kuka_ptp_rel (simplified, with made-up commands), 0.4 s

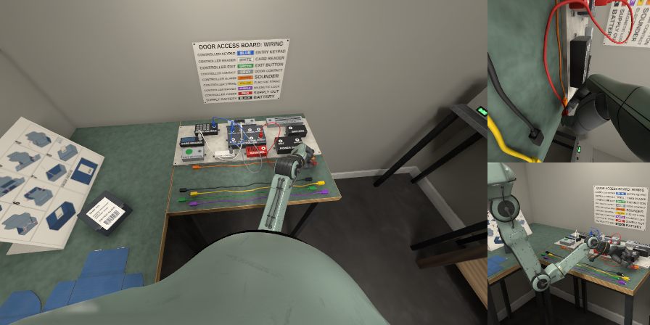R joints 5 9 108 -23 -60 -45, 672 -167 885, 26 -78 -58, 94 34 -3, 0, tips 19 43 148, 22 71 150, 8 54 76, -13 51 68. Torso joints 596. Base. Head 14 53. Camera 102 17 1568, 58 14 -80, 23 -97 0

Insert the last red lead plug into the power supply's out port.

PTP_REL {A1 0.02, A2 0.23, A3 0.18, A4 0.11, A5 -0.37, A6 -0.20}
GRIP(0.1)
SET_thumb({thumb_x 0.1, thumb_y -2.0, thumb_z 0.0})
SET_index({index_x -0.4, index_y 2.7, index_z 1.0})
